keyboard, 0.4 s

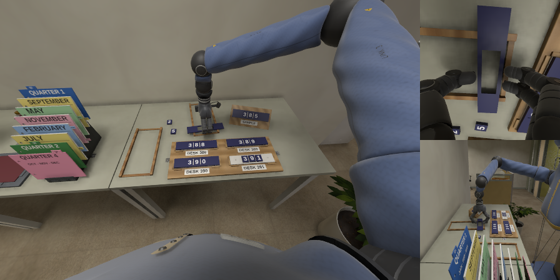R -29 581 589, 0 100 -1, 18 -1 -98, 48, tips 0 -36 158, 15 34 160, -15 34 160. Base. Head 1 50. Camera 605, 0 77 64, 100 0 0

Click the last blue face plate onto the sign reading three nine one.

> f4
